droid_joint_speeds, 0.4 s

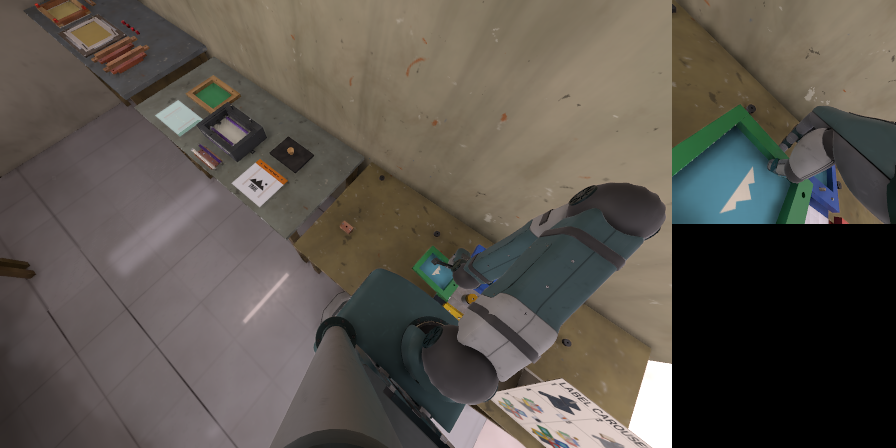R joints 4 64 133 -52 -4, 417 -12 965, -4 -4 -100, 100 -1 -4, 5, tips 17 32 124, 16 60 125, 7 45 63. Torso joints 928. Base. Camera -18 210 1853, 27 24 -93, 66 -75 0

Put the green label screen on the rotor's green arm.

[-0.02, 0.01, -0.02, 0.02, -0.02, 1.00, 0.000, 0.000, 0.000, 0.000, 0.000, 0.000, 0.000, 0.000, 0.000, 0.000, 0.000, 0.000, 0.000]
